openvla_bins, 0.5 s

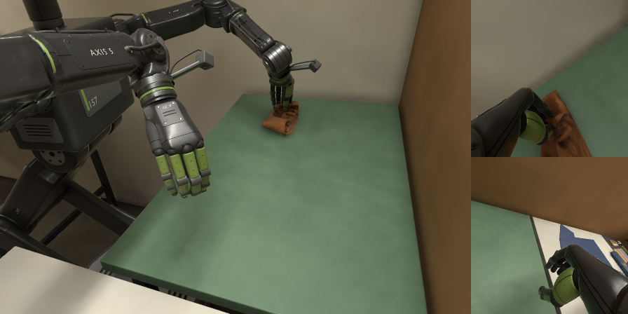R -72 38 537, 10 85 51, 47 42 -78, 36, tips 15 21 124, 21 72 125, 4 72 125, -13 73 121, -28 75 109. L 170 -166 1034, 9 81 57, -25 57 -78, 0, tips 13 -34 123, 21 -47 125, 4 -46 125, -12 -47 122, -28 -49 110. Base. Camera 1271, -7 -83 -55

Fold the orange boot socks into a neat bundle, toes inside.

128 128 128 128 128 128 96 128 128 128 128 128 128 128 128 128 128 128 128 128 128 128 129 124 129 128 128 128 6 124 159 144 131 99 138 127 108 133 128 118 128 129 118 128 128 128 128
